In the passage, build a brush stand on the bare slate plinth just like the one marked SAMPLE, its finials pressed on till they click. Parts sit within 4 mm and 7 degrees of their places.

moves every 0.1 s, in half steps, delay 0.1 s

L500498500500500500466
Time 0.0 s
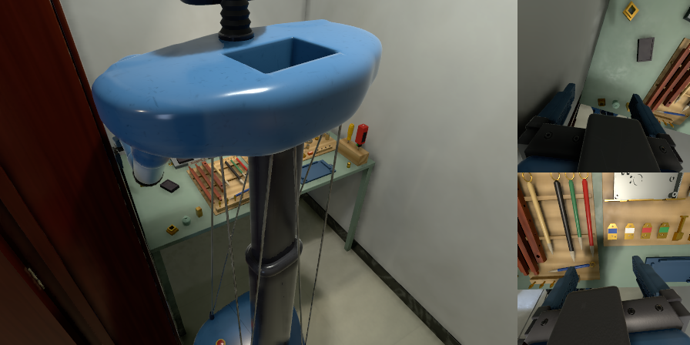C538 R497714582500600500578500562094e516672507 L366694517500600500578500562094e409659453

R525490493506504495500 L500480514506502503500
R564474481517512488500 L498452538515504506500
R590466472521518486500 L497430551519506510500
R595466468519520486500 L499424550521506512500
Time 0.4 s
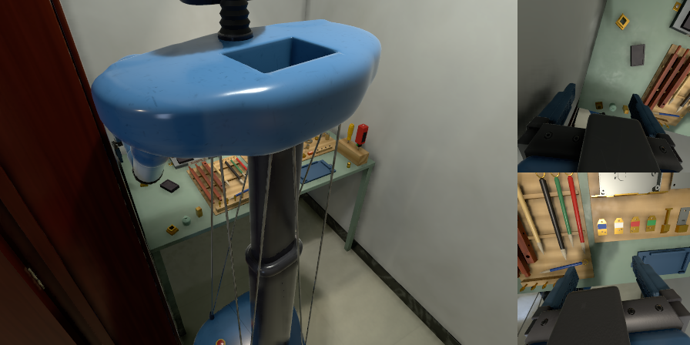C538 R508710579507599509583489555094e520675499 L366685524496600509580498560079e408657456

R597466465516522484500 L499422548522506514500
R595466466516522484500 L497424547522506514500
R593466464514524484500 L495422549522506514500
R591464464512526485500 L497424547520506514500
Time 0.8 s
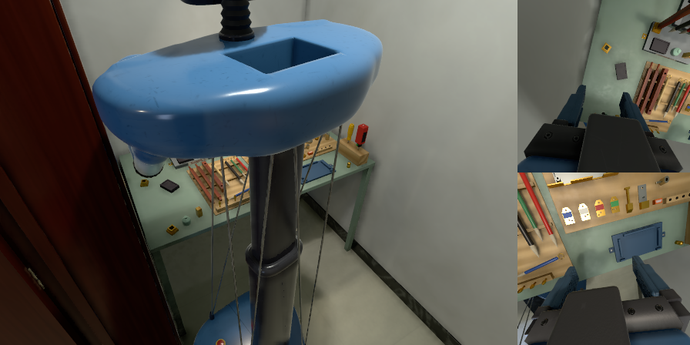C538 R527703572518597519588475541094e523678490 L366670533487596524583497556060e408654459

R590462462510526483500 L499422544519502512500
R592462460508526483500 L501422542517500508500
R592462460508526485500 L501442530511500505500
R592460460508526485500 L502474514
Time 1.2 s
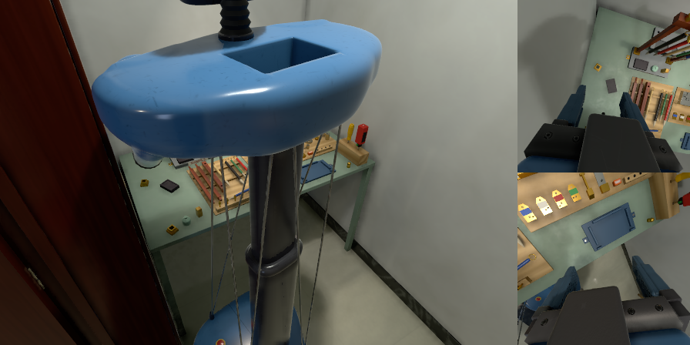C538 R549694563535591521591461518094e525679481 L365652544480591537584496554060e407647466

R590458456506526483500
R588456456506528483500
R586456456506528483500
R588456454506528483500 L500500498
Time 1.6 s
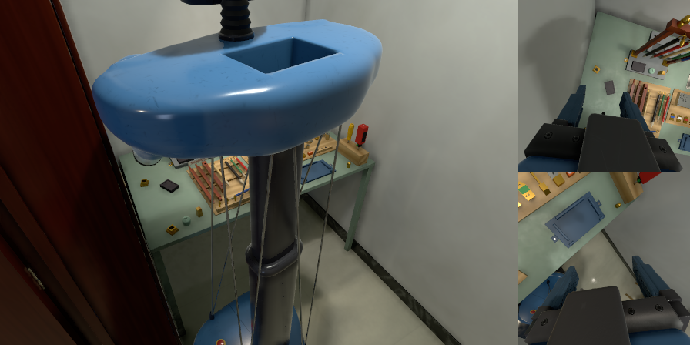C538 R568684553549586517587451498094e526679479 L365652544480591537584496554060e407647466

R588454454506530483500
R588454456508530483500
R588454456508530483500
R588454456508532483500
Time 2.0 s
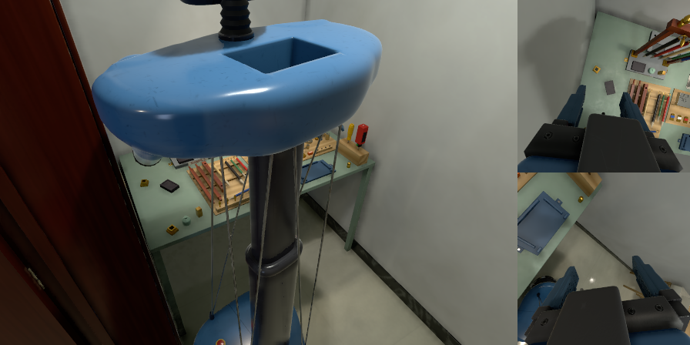C538 R585676544560579511579443479094e528679479 L365652544480591537584496554060e407647466

R588454456506532485500
R588456454504530485500
R585456450504530483500
R583456447502530484500
